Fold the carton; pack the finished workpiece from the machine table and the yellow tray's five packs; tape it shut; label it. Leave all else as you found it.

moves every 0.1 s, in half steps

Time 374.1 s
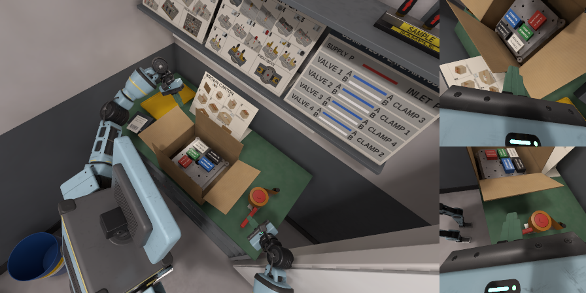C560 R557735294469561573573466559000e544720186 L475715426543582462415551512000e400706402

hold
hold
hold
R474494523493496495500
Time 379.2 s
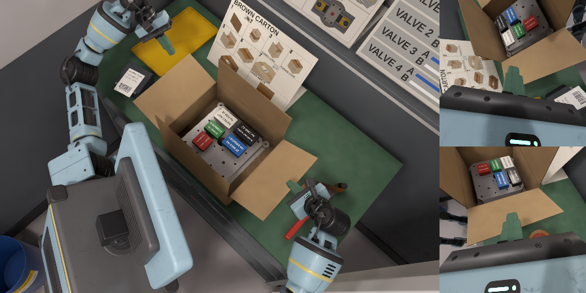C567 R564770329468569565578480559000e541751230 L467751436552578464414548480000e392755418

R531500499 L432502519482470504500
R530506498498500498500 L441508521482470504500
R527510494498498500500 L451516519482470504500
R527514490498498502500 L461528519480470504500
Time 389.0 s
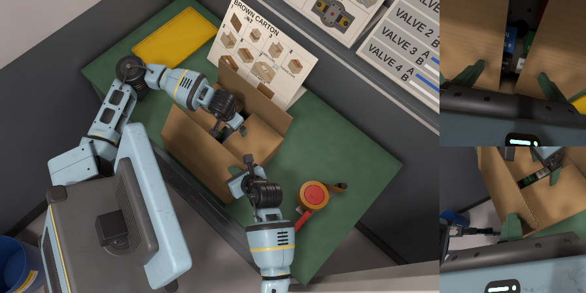C567 R519777344463573558585501553000e539747235 L521798392522597513429506570110e438751415

R546558541492520493500
R540566534492518493500
R534572525493518495500
R529576520493520495500
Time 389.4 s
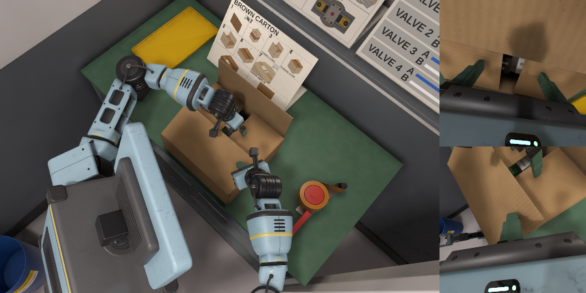C567 R526790351473577558591501542000e538749243 L521799392521597513429506570110e438751415

R521560512495516495500
R513530505
hold
hold
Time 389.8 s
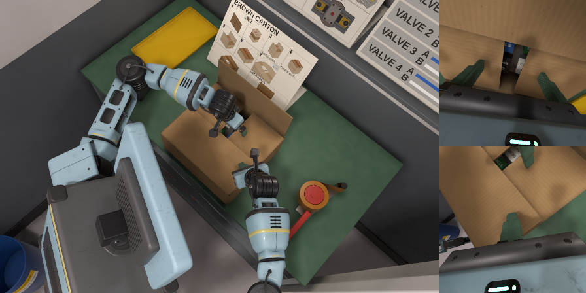C567 R528797353478579558594500535000e538750244 L521799392521597513429506570110e438751415

L500498502498498498500
L492474510493486495500
L481448516486474491500
L474434520483468489500
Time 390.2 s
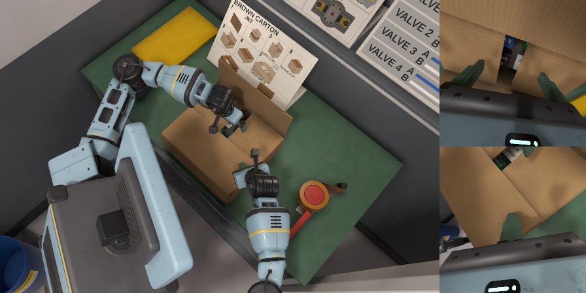C567 R528797353478579558594500535000e538750244 L520793394524597510422512562110e435750416

L474434520483468489500
L476436522483468489500
L475442524484468491500
L475448528482468492500
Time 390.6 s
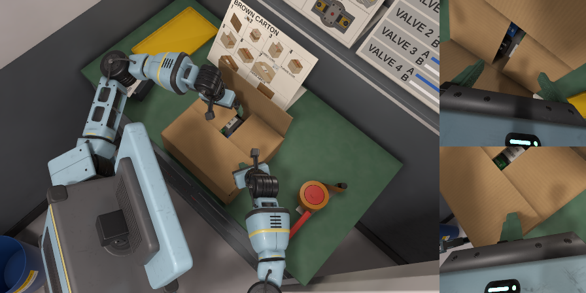C567 R528797353479579558594500535000e538750244 L514779399529596505411525539110e426748418

L474456532482468492500
L471466537482468494500
L472474539482468494500e460500505
L472478541480468494500e460498503
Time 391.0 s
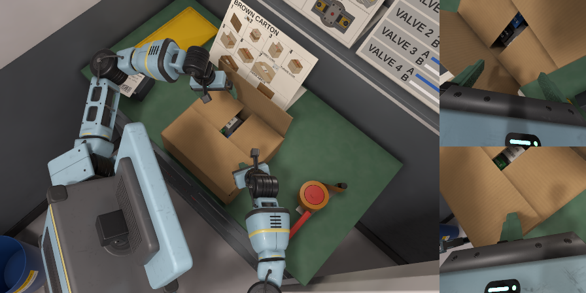C567 R528797353479579558594500535000e538750244 L508771406534594500407534512110e418748419

L471480543480468494500
L469482546480468494500
L471478545482468494500
L471480543483468496500
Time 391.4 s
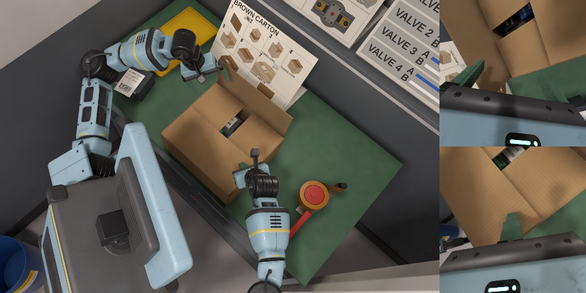C567 R529797353479579558594500535000e538750244 L501766416539592495409538484110e410749419

L471480543481468496500
L471480545480468494500
L472480543482468494500
L474484540483468496500
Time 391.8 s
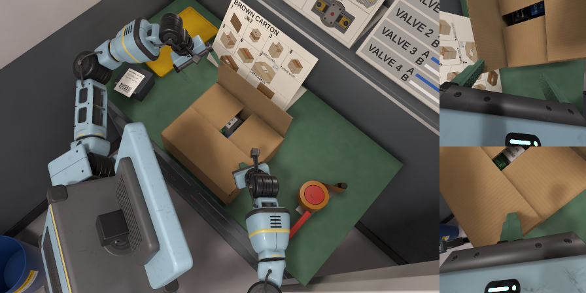C567 R529797353479579558594500535000e538750244 L495762425545589492418538458110e404751419

L480488539481468498500
L489494533477470499500
L496502528476472501500
L503508524476472503500
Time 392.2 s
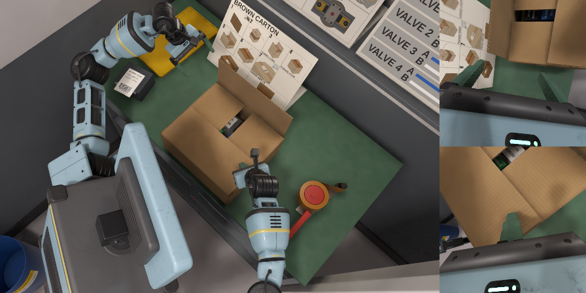C567 R529797353479579558594500535000e538750244 L492760433548587488430529434110e402752419

L509510521475472506500
L510512518475472506500
L512514518475474506500
L515512511477476505500
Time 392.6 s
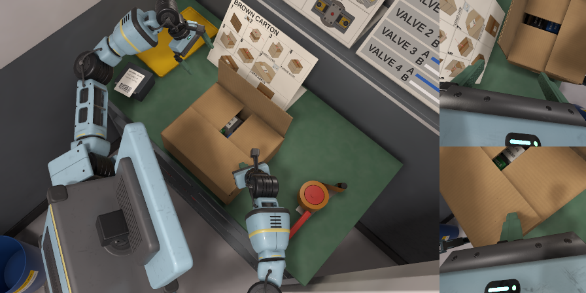C567 R529797353479579558594500535000e538750244 L493762436547586482443514419110e405752419

L521512504480480504500
L531514491486486503500
L540516479492490502500
L548516467e518492498
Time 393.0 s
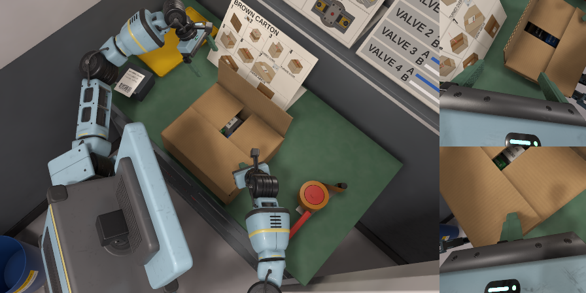C567 R529797353479579558594500535000e538750244 L500765435547585477455501411110e410751419

L551516460
L552514456
L548518455
L535516454
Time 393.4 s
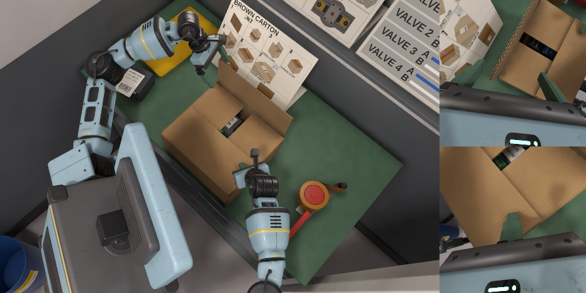C567 R529797353479579558594500535000e538750244 L511769426547585477455501410110e415750419

L518514451
L495514450
L474516448
L460522447498500500500
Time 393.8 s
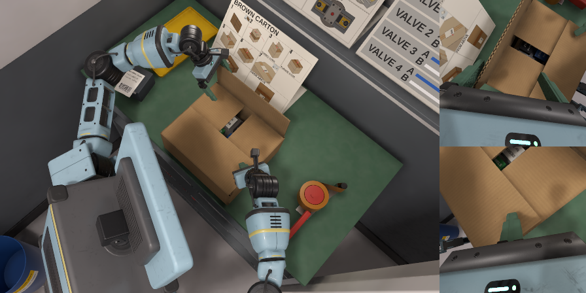C567 R529797353478579558594500535000e538750244 L510772415548585477456501410110e412752419

L454530449
L454542451
L457556454
L463568463
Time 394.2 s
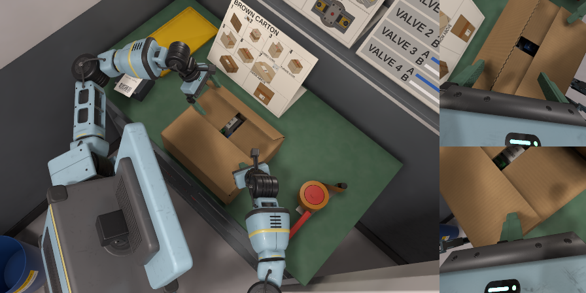C567 R529797353479579558594499535000e538750244 L501779405549585478456502410110e400756419

L471576469
L479582478
L484580485
L492554493
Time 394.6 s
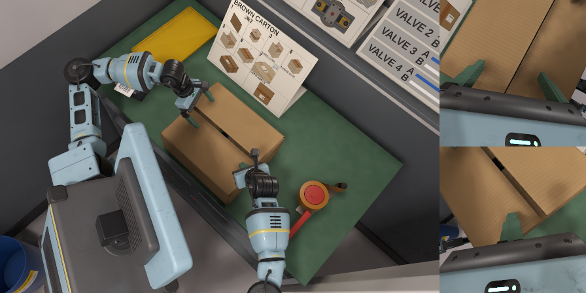C567 R529797353479579558594499535000e538750244 L496793400548585477456501410110e393760418

hold
L498508500498500502500
hold
R498496498 L498504500
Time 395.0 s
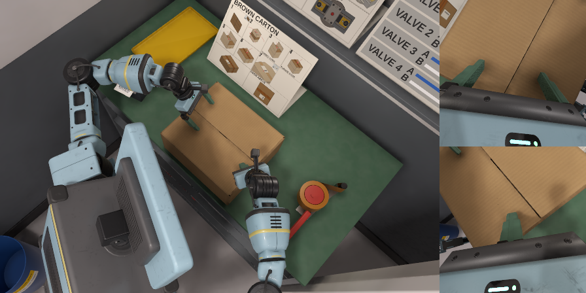C567 R529798353479579558594500535000e538750244 L496797399548584477456501410110e393761418

R495474495502494502500 L501484504
R490450490504490501500 L506460507
R484440483505488503500e501476484 L511448512
R479438480505486503500 L516446517
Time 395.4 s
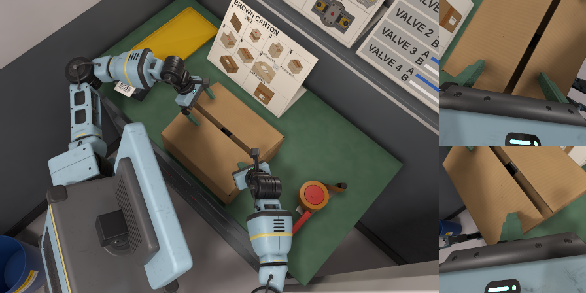C567 R526787350473577558591500542000e538747242 L497788401548585477456500410110e395759418

R474438475505486503500 L522444524
R468440468505488503500 L527442529
R463438463505490503500 L532440534
R463442463505490503500e504488479 L534442534e543472501
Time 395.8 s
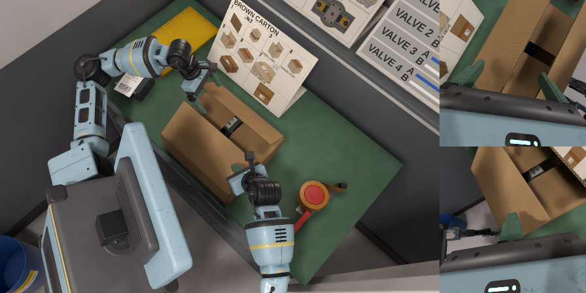C567 R519774343467574559587500549000e538743235 L503775407547585476456500410110e403755419

R476466476e502488479 L521466520e524480499
R492492492 L508488508
R498500500
hold
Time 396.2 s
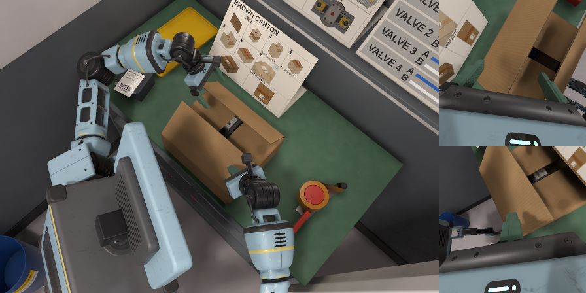C567 R517771341466573559586500551000e538741232 L505772409547585477456500410110e406753419

hold
hold
hold
R502502500
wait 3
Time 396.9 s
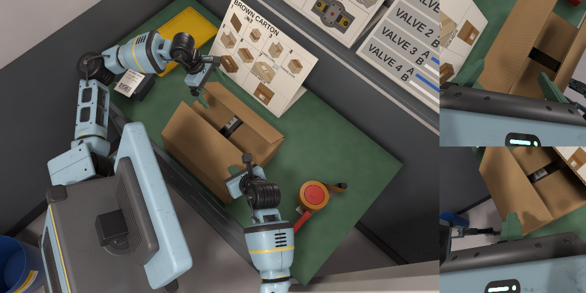C567 R517771341466573559586500551000e538741233 L505772409547585477456500410110e406753419

R497480497500488490540
R496460493498476480540
R496450491497472476540
R498454490495472477540
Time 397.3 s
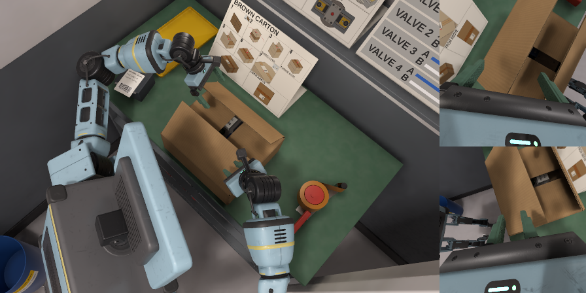C567 R517763339467579552576489564039e537737235 L505772409547585477456500410110e406753419

R500458490495472479528
R504462489497472478500
R508466488497472478500
R512470487497472478500
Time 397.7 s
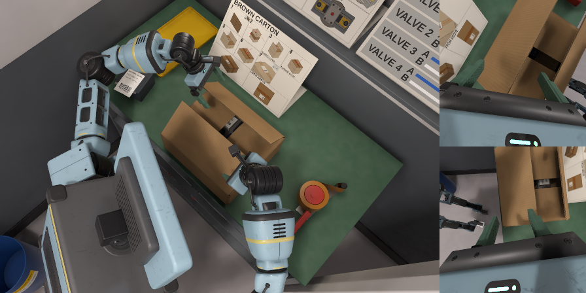C567 R518755337471585543558480579059e534731239 L505772409547585477456500410110e406753419

R515480486497472478500
R521488485497472478500
R525494484497470478500
R529502483499470478500
